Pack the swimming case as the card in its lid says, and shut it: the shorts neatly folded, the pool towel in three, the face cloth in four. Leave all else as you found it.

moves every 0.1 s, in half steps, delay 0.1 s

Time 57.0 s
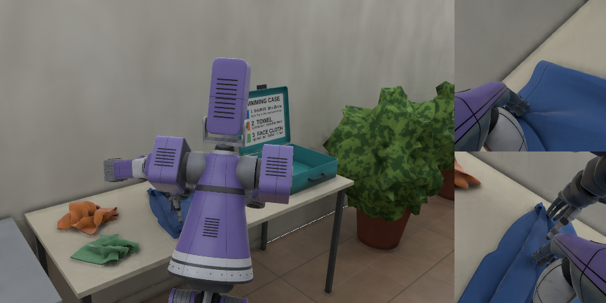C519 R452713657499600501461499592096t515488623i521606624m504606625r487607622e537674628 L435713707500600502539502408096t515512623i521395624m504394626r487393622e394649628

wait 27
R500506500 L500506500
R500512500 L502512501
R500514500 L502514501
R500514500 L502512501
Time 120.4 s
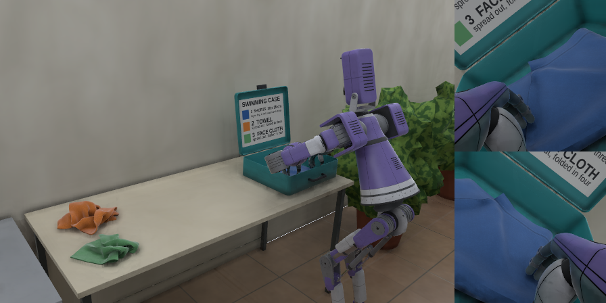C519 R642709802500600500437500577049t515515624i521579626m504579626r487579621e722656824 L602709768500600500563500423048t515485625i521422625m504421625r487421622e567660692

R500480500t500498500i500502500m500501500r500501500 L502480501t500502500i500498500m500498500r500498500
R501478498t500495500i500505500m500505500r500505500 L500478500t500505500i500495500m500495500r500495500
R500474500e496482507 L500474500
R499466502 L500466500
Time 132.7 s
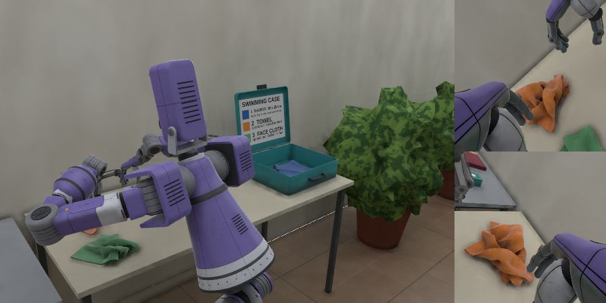C519 R403673650500600503406499533054t515513624i521582625m504582626r487583621e491638679 L380674604497600501544502410058t515490625i521417625m504416625r487416622e376644509

R475518527501484503500i500499501r500499500 L487518520501532503500t501500500
R475518527502484501500e498500499 L487518520501532503500t500499500
R474518525502484501500t500501500i500500499m500499500r500499500e494498499 L485518520499530502500
R471518526502484501500i500499500 L485518521499530502500t500495500i500503500m500501500
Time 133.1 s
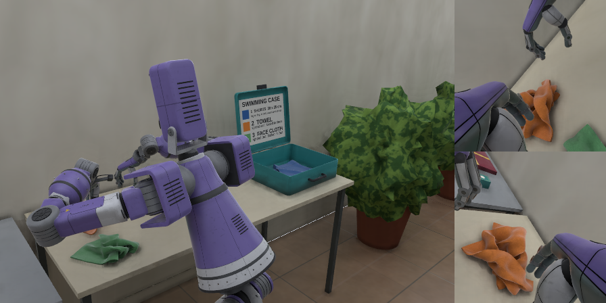C519 R397677656499600504402498521055t515512624i521582626m504582626r488583621e491639679 L377677608495600502522503402058t515490625i521417625m504417625r487417622e376645510

R473520527502484501500t501500500r500499500 L486518522502532501500t500500499i500501500m501500500r500501500
R473518527502484501500t500501500i500499500 L487518520502532501500t500499500m500501500e497500514
R473520527502484501500t500500499r500499500 L485520520501532503500t500501500
R475518527502484501500t500505500i500498500m500498500 L485516520501530503500
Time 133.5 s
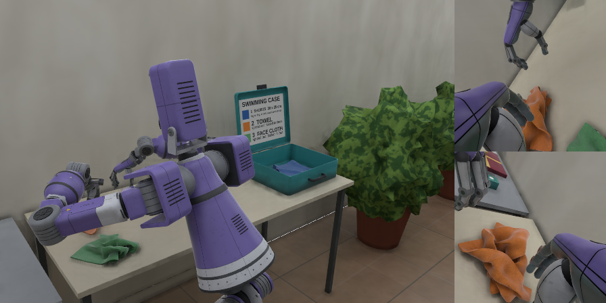C519 R391681662498600505400498508053t515513624i521581626m504581626r488582621e488640678 L374682613495600503498503400055t515488624i521419625m504417625r487417622e375646514

R475518527501482503500t500501500i500499500m500499500r500499500 L485518520501530503500m500501500
R473518527501484503500 L487520520501530503500
R473518527502484501500t500499500m500499500r500498500 L485520520499532502500t500499500i500501500r500501500
R473518527502484501500r500499500 L485518520499532502500
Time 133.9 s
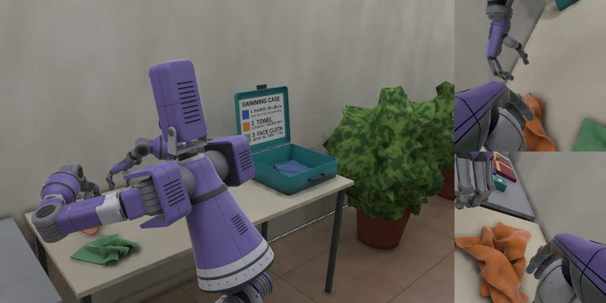C519 R385686668497600505400497496050t515515624i521579625m504580626r488581621e485641677 L371685617494600505476503403055t515488624i521418625m504418625r487417622e375647520

R473518527502484501500r500499500 L485518520501530503500
R474518525502484501500t500501500i500499500 L487518520501530503500
R474518525502484501500m500499499r500499500 L487518520501532503500
R475520527502484501500 L485518520500532504500m500501500
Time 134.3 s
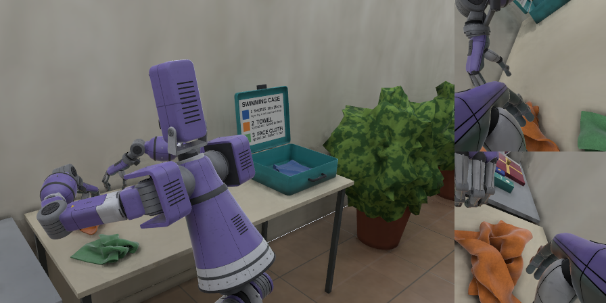C519 R380689673496600506401497484050t515515624i521579625m504579626r488580621e479643675 L368690621494600506454502411053t515487624i521419625m504418625r487418622e376649528

R476520526502484501500m500499500r500499500 L485520520498530504500r500501500
R477522522502484501500i500499500 L489520517499530502500
R481526519502484501500 L490522515501530503500
R486530515502490501500 L492526512501518503500
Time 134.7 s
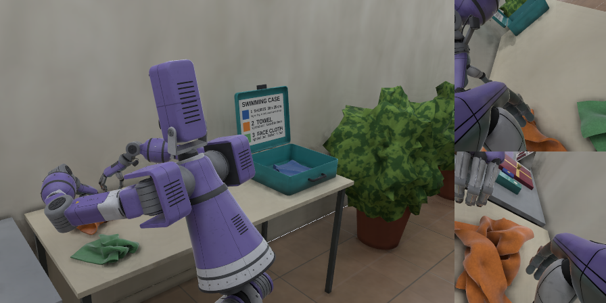C519 R374694679495600506404497472048t515515624i521578625m504578625r488579621e471645671 L365694625494600507434501425053t515487624i521419625m504419625r487419622e377650539

R491534509 L494530508
R495536504 L496532503
R496540503 L497532501
R497540501 L500534500e504506505
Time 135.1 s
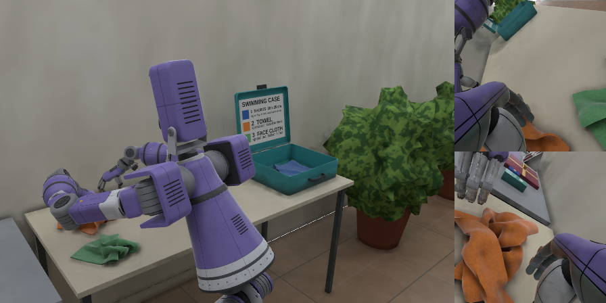C519 R372701681494600506406497467048t515515624i521578625m504578626r488579621e467648667 L363700627493599508428501430053t515487624i521419625m504419625r487419622e379652544

R500538500 L500532500e504506505
R500524500 L500518500e503506504
R500510500 L502508501
hold
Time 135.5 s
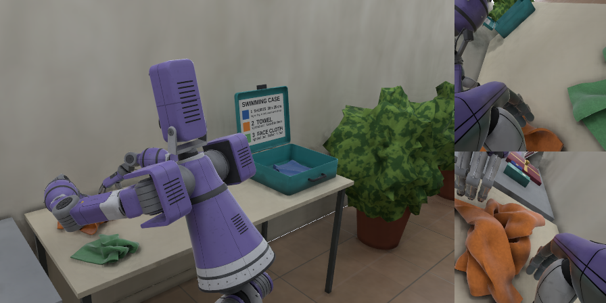C519 R372709681494600506406496467048t515515624i521578625m504578626r488579621e465651665 L363706627493599508428501430053t515487624i521419625m504419625r487419622e380653544

R500500500
R500502500 L500504500
R500512500 L500516500
R502522501 L501528503
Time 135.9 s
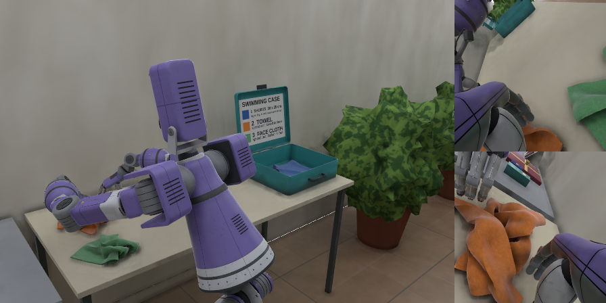C519 R372709681494600506406496467048t515515624i521578625m504578626r488579621e465651665 L363707627493599508429501430053t515487624i521419625m504419625r487419622e380653544

R502526501 L503532504
R501526503 L503534504
R499526502 L503534504
R500526500 L501534503
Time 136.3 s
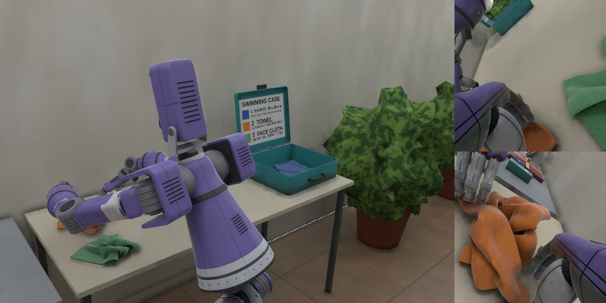C519 R372715682494600506406496467048t515515624i521578625m504578626r488579621e464653663 L364714628493599508428501430053t515487624i521419625m504419625r487419622e382656546

R500522500 L499524502
R501514503 L502514501
R500510500 L502510501
R500510500 L500512500
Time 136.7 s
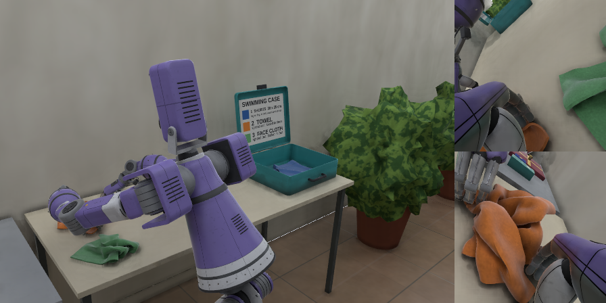C519 R372719682494600506406497467048t515515624i521578625m504578626r488579621e463655661 L364718629493599508429501430053t515487624i521419625m504419625r487419622e383658548

hold
Rt500501500 Lr500500499
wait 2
Lr500499500
Rt500502500i500499500m500499500r500495500 Lt500498500i500501500r500504501
Rt500509499i500495499m500497499r500493500 Lt500490499i500506500m500503500r500505501
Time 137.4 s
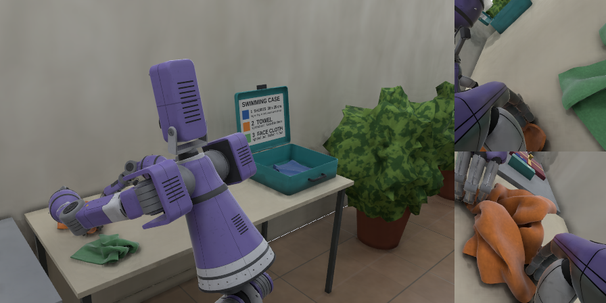C519 R372719682494600506406497467048t515515624i521578625m504578626r488579621e462655661 L364719629493599509429501430053t515487624i521419625m504420625r487420621e384659548

Rt501517498i500491499m500495499 Lt500497500i500502500m500501500r500503501
Rt501521496i500489498m500494498 Lt501489499i500506500m500504500r500505500
R500504500500500500500t502519496i500490498m500493499r500497500 Lt501481496i500512498m500508499r500506500
Rt501509498i500493499m500494499r500495500 Lt502478495i500513498m500508499
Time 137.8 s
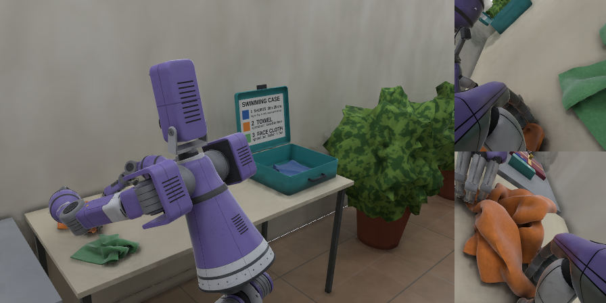C519 R372719682494600506406497467027t516529623i521569624m504573624r488572621e462656661 L364719629493599509428501430044t515481624i521423625m504422625r487423622e384659548

Rt500501500i500497500m500496500r500495500 Li500511498m500508499r500506500
Rt499495502i500501501m500499501r500498500 Lt500497500i500504500m500505500r500507500
Rt499489503i500506501m500503501r500502500 Lt499504503i500500501r500507500
Rt499486503i500508502m500504501r500505500 Lt499507503m500502501r500506500
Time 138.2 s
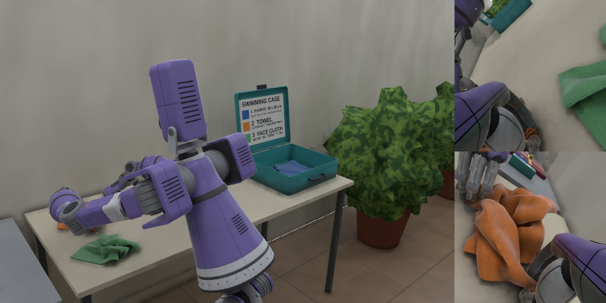C519 R372720682494600507406497467014t516536621i521563624m504568624r488567621e462656661 L364719629493599509428501430012t517461620i521437623m504431624r487429622e384659548

Rt499487503i500507502m500504501 Lt499506502m500502501r500506500
Rt499489502i500504501
Rt499493501i500499500m500499500r500499500 Lt500503501
Rm500498500 Lt500504501i500498501m500499501r501500500
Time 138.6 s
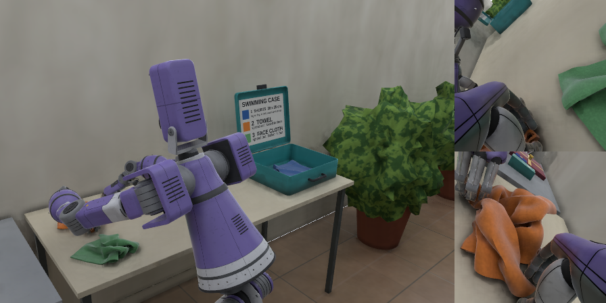C519 R372719682494600507406497467032t515525624i521572626m504572625r488572621e462656661 L364719629493599509428501430018t516468623i521435624m504434624r487435622e384659548

Rt500496501 Lt500507501i500495501m500496501r500496500
Lt499508501i500494501m500494501r500493499
Li500495500m500494501r500492500
Lm500494501r500493500
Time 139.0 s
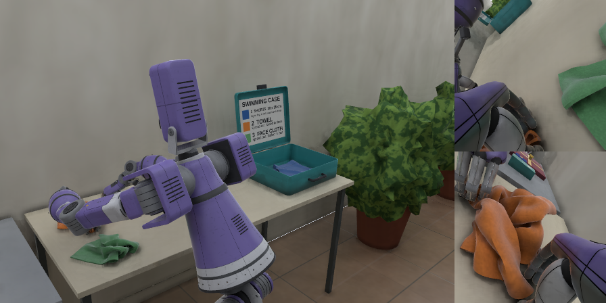C519 R372719681494600507406497467032t515523624i521570625m504570625r488571621e462655661 L364719629493599509429501430027t515474624i521431625m504433624r487433622e384659548

Lt500502500m500495501r500495500
Lm500495501r500496500
Rt500501500i500498500m500498500r500498500 Lt500498500i500502500m500500501r500501500
Rt501505499i500497500m500499500r500494500 Lt501493499r500506500
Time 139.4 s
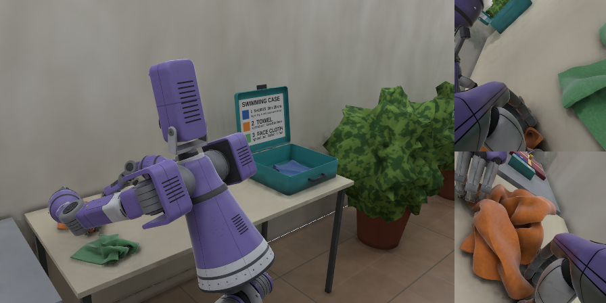C519 R372719681494600507406497467032t515523625i521570625m504570625r488570621e462655661 L364719629493599509429501430034t515478624i521428625m504428625r487427621e384659548

Rt501512497i500494498m500497499 Lt501486497i500506499m500502500
Rt501517496i500492498m500496499r500495500 Lt502481495i500509498m500504499r500505500
Rt501516496i500492498m500495499 Lt501483495i499510498m500505499r500504500
Rt502517494i500490497m500494498r500498500 Lt501487496i499508498m500505499
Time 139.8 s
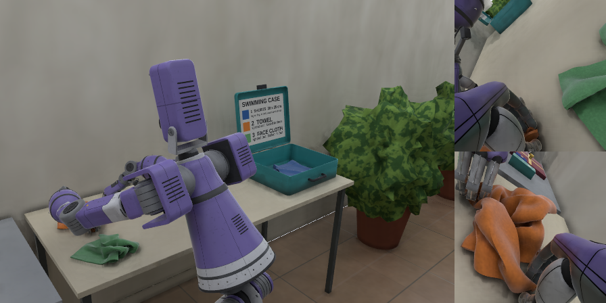C519 R372720682495600507406497467014t516536622i521563624m504566624r488564621e462656661 L364719629493599509428501430013t516462621i521436624m504432624r487432621e384659548

Rt501510497i500493499m500495499r500497500 Lt500495499i500504499r500504500
Rt501507498i500495499m500496499r500497500 Lt501493498i500505499m501504499
Rt500505499r500497500 Lt501495499i500504499m501504500r500504500
Rt501509497i499492498m500496500r500497500 Lt502487495i500509498m500506499
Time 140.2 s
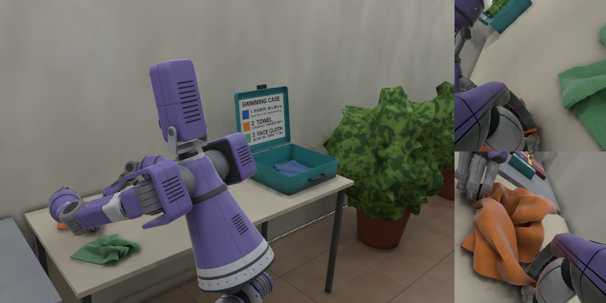C519 R372720682494600507406497467001t516543620i521558623m504561623r488561621e462656661 L364719629493599509428501430006t516458621i521439624m504435624r487436621e384659548

Rt500507498i499494499r500497500 Lm500506499r500503500
Rt501513495i499490497m500495499 Lt502482492i499512496m500508498r500503500
Rt501513495m500495498r500497500 Li499513496m501508498r500503500
Rt502515494i500488496m500494498 Lt502480491i499514495m501509498r500503500
Rr500498500 Lt502480490r500503500
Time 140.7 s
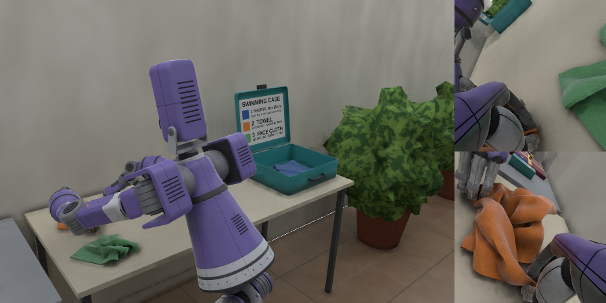C519 R372720682494600506406497467000t516544621i520558624m504559624r488557621e462656661 L364719629493599509428501430004t516457621i521440624m504437624r487439622e384659548

Rt502519490i499485494m501492497r500498500 Lt502479490i499515495m500509497r500503500
Rt502521490i499484494m501492497r500498500 Lt502478489i499515494r500503500
Rm501492497 Lm500509496
Rm500492497 Li500516494m501510497r500503499
Rt502522489i499483493m500491496r500499500
hold
Rr500499500 Lt502477489
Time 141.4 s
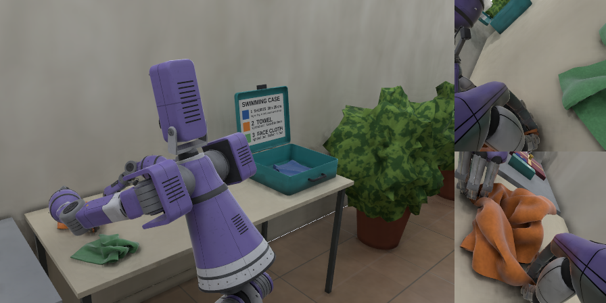C519 R372719682494600506406497467000t517544621i522557625m504558625r488554621e462656661 L364719629493599509428501430003t516458622i522441625m504439625r487443622e384659548

Rr500499500
Lm500510496
Ri498483493 Lt502476488i498517493r501502500
Rt502523489
hold
Rm501490496 Lr500501500
Rr500499500
Rt502523488i499482492
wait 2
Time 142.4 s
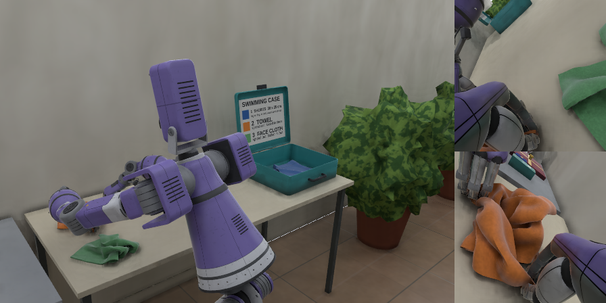C519 R372719682494600506406497467000t517544622i523557625m504558625r488552621e462656661 L364719629493599509428501430002t516457622i520440625m503439625r487444622e384659548

hold
Ri496483493
R498500499 L498502499
R500488500 L498492499
R502474501i499482492e515484519 L497478501
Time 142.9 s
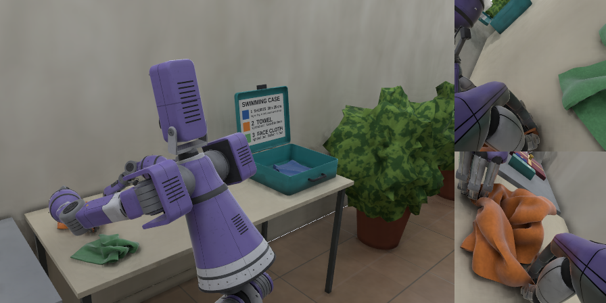C519 R372719681494600506406497467000t516544622i521557625m504557625r488552621e462656661 L364719629493599508428501430002t516457622i520440625m503439625r487444622e384659548

R507464499t503524488m500490496 L498466504
R512462499 L499460506r500501500
R518458500504498502500 L500456509502500501500
R522454500506496505500r500499500 L499454511504500502500e488478496
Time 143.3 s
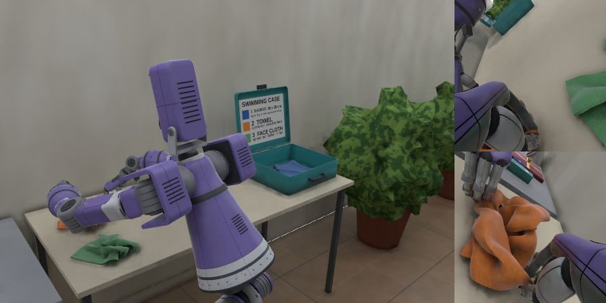C519 R374712682494600507406497467000t518544622i524556625m504557625r488552621e467653665 L364711630493599508429501430002t516457622i520440625m503441625r487445622e382656548

R530452499506494505500t501525487i496482492 L500452513504500505500e488476496
R534450499506494505500 L500450513504500505500e489476499
R535450502507496504500 L500450513
R535450502507496504500i499481492 L499450515504500502500
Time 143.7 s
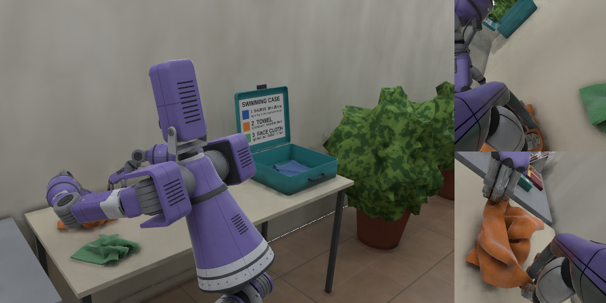C519 R380701682490599512407495463000t516544622i520557625m503556625r488551621e477649672 L364701632490599511428501430002t516457622i520440625m503441625r487445622e380652547

R533448501506496505500 L499448515505500503500
R534448499506494505500 L499450515505500503500i500518493
R534448499507494504500 L499448515504500505500
R534450499507496504500 L500448513504500505500
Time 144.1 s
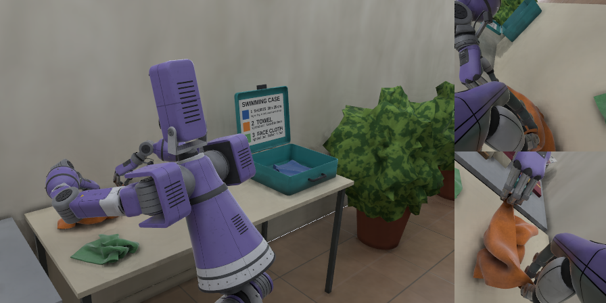C519 R387690682485597518409494460000t517544622i523556625m503556625r488551621e487645677 L363690636488598514428502430002t516457622i521440625m503441625r487445622e379647548

R532448499510494507500e542470515 L501446512506500505500m501509496
R530446498512492506500e541472512 L501446512508500506500
R530444498512494506500 L503444513508500506500
R530442498512494506500 L503442511508500506500
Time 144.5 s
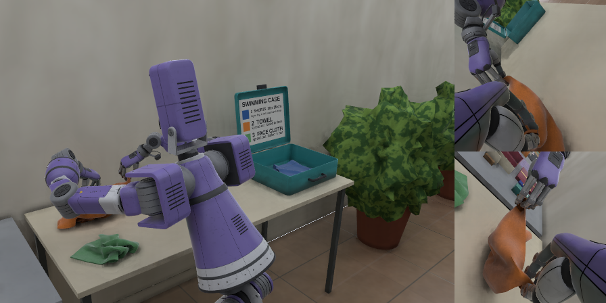C519 R394678682480595525411493455000t517544622i523556625m503556625r488551621e496639680 L363678639484597519428502430001t517457622i521440625m504441625r487445622e378643548

R530444498514492507500 L503442511508500506500
R529444497514492507500 L503444511508500506500e495472497
R530444498512494506500 L503444511508500506500
R530444498512494506500 L502442510508500506500
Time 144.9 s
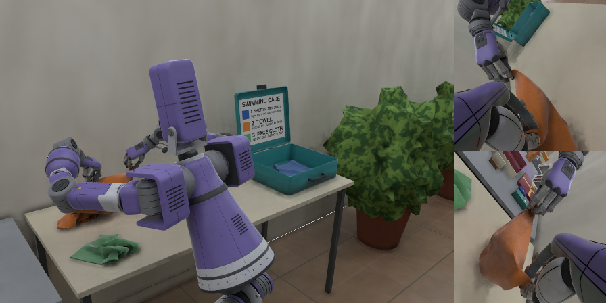C519 R400666682473590534414493450000t518544622i523556625m503556625r488551621e505635681 L364666641479595525428502430002t517457622i521440625m504441625r487445622e377638548

R530446498514492507500 L503444511508500506500
R530444498515492506500 L503444511508500506500
R530444498513492505500 L502444510508500506500
R528448498512494506500 L500446509506500505500
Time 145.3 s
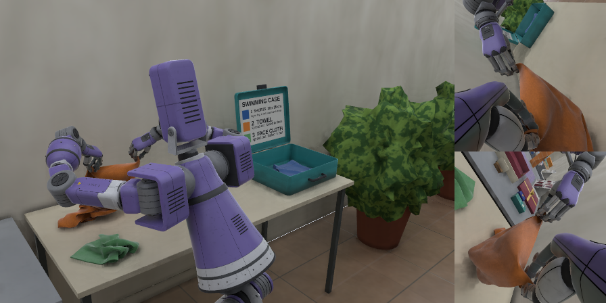C519 R406653681467585541417494445000t518544622i523557626m503556625r488551621e512631681 L365653644475592530428503431002t516457622i521440625m504439625r487444622e376633548

R520468501507496504500 L500466504
Rm501490495 L497488501502498501500
hold
hold
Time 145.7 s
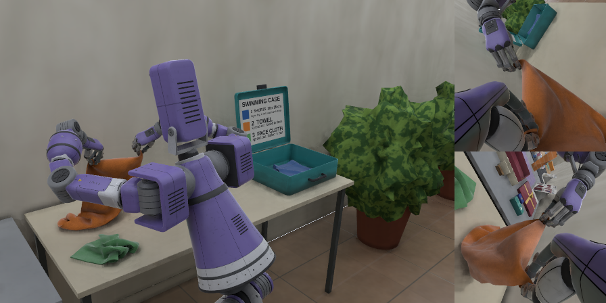C519 R410647681463582544418494443000t518544622i523557626m503556625r488551621e516629681 L365647645474591533428504431003t516457622i521440625m504438626r487444622e376629549

L496502498
hold
hold
hold
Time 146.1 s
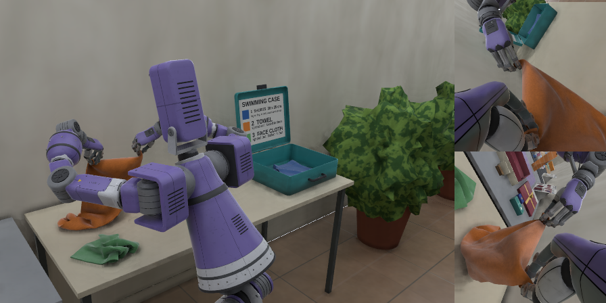C519 R409647681463582544418494443000t518544622i523557626m503556625r488551621e516629681 L366647645474591533428504431003t516457622i521440625m504438626r487444622e376629549

hold
hold
hold
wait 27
R499492502 L498492499
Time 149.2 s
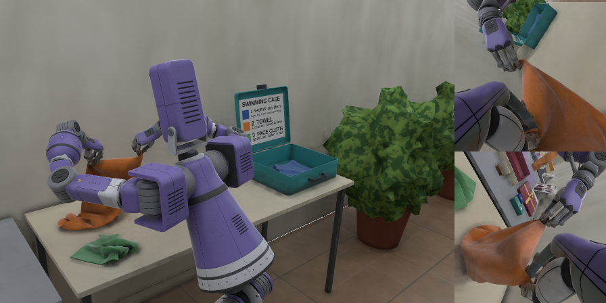C519 R409647681463582544418494443000t518544622i523557626m503556625r488551621e516629681 L365647645474591533428504431003t516457622i521440625m504438626r487444622e376630549

R498482499 L499482502
R498474499 L501474503
R497472501 L503472504
R499464502504500502500e495482502 L503464504502500501500e502472501
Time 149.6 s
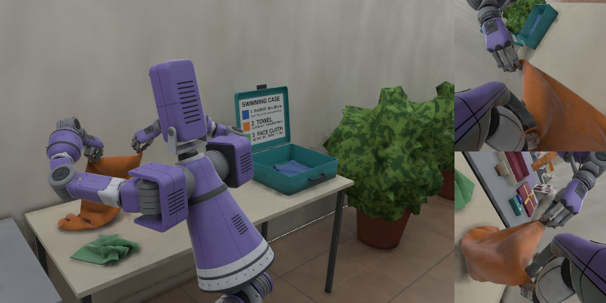C519 R409644681463582544418494443000t518544622i523557626m503556625r488551621e514628681 L366644646474591533428504431002t516457622i521440625m504439626r487444622e377628550

R501460503505500503500 L501460503503500504500e501472503
R503454504504500505500 L501454503503498504500
R503452504504500505500 L501452503503498504500
R502450505506500505500 L503448504505500503500
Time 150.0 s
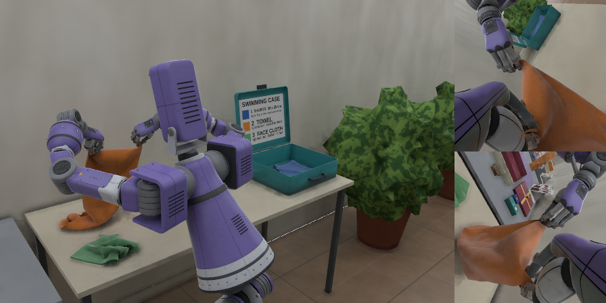C519 R409635681462580546418494442000t518544622i523557626m503556625r488551621e513625681 L366635647472590534428504431002t516457622i521440625m504439625r487444622e377622552

R503450504505500503500 L501448503505500503500
R503450504505500503500 L500450504
R503450504507500504500 L502450505503500504500
R504450506506500505500 L503450504504500505500
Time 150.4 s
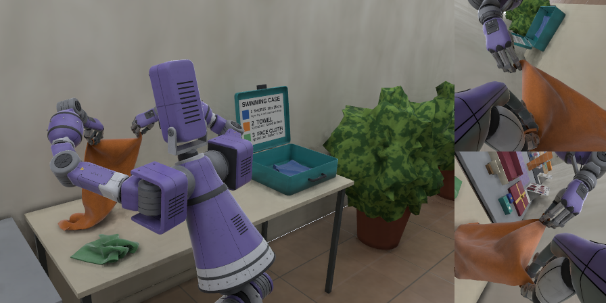C519 R409624682459577550419494442000t518544622i523557626m503556625r488551621e511622681 L367624647471588537428504431002t516457622i521440625m504439625r487444622e378616554

R504450505504500505500 L501448503
R503448504504500505500 L503448504504498502500
R503450504507500504500e494478499 L503448504504498505500
R503450504507500504500 L501450503504500505500
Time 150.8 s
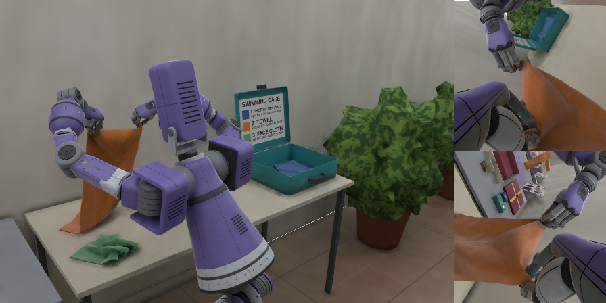C519 R410613683457573552419493442000t518544622i523557626m503556625r488551621e509619681 L367613649469587539427505431002t516457622i521440625m504440625r487444622e381610557

R503450504504500505500 L503450504
R504448506504500505500 L502448505504500502500
R504450506506500505500 L502450505504498505500e517460506
R503450504506500505500 L501450503504498505500
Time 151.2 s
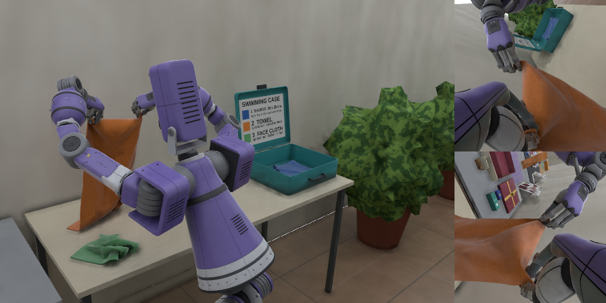C519 R410602684455570555419493442000t518544622i523557626m503556625r488551621e507614681 L368602650467585541427505432002t516457622i521440625m504440625r487444622e384603560

R504448502507500504500 L501448503504500505500
R503450504505500503500 L503450504
R502456505504500505500 L503454504504500502500
R503472504 L501470503
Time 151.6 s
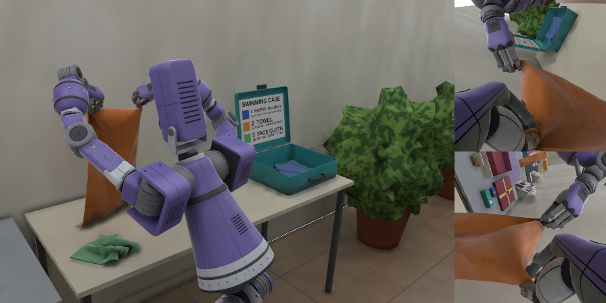C519 R411591685452566558419493441000t518544622i523557626m503556625r488551621e504610680 L368591650465583543427505432002t516457622i521440625m504440625r487445622e389594562

L500490500501498503500
hold
hold
hold
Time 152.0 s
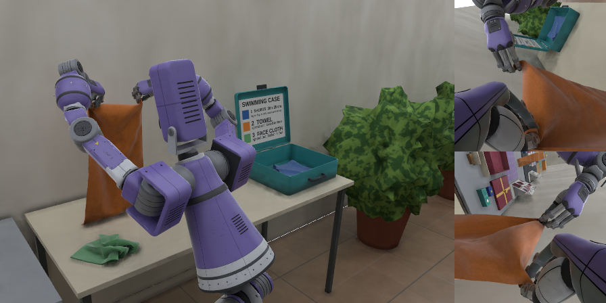C519 R411588685451565559419493441000t518544622i523557626m503556625r488551621e503609680 L369587651464582544427505432002t516457622i521440625m504440625r487445622e392592563

R502500501
L498500499
hold
Lt503476488
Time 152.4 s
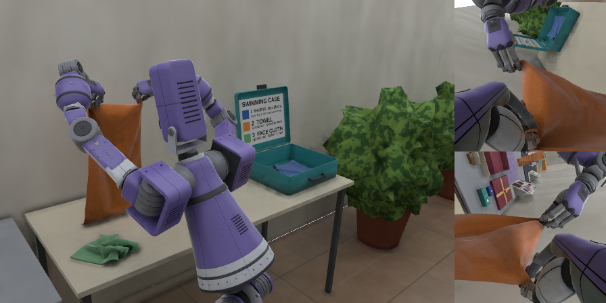C519 R411588685451564559419493441000t518544622i523557626m503556625r488551621e503609680 L368588651464582544427505432002t516457622i521440625m504440625r487445622e392592563

hold
hold
Lr500501500
hold
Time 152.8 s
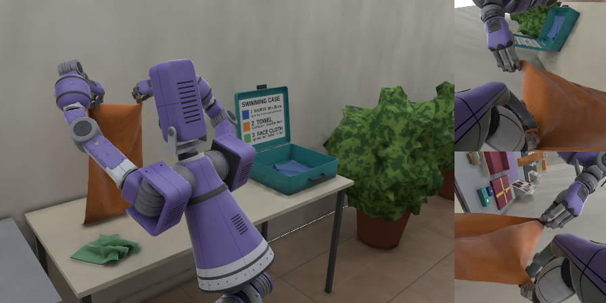C519 R411588685451564559419493441000t518544622i523557626m503556625r488551621e503609680 L368588651464582544427505432002t516457622i521440625m504440625r487445622e392592563

hold
hold
hold
hold
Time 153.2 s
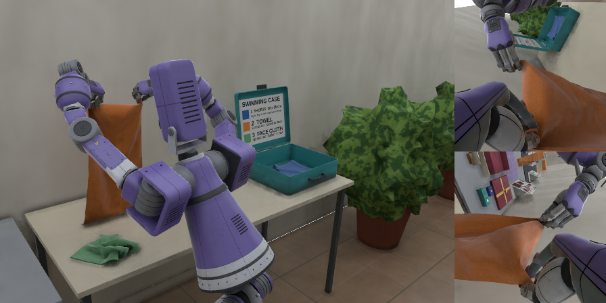C519 R411588685451564559419493441000t518544622i523557626m503556625r488551621e503609680 L368588651464582544427505432002t516457622i521440625m504440625r487446622e392592563

hold
hold
hold
hold
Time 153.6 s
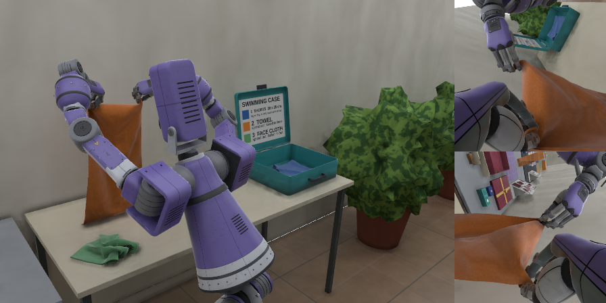C519 R411588685451564559419493441000t518544622i523557626m503556625r488551621e503609680 L368588651464582544427505432002t516457622i521440625m504440625r487446622e392592563

hold
hold
hold
hold
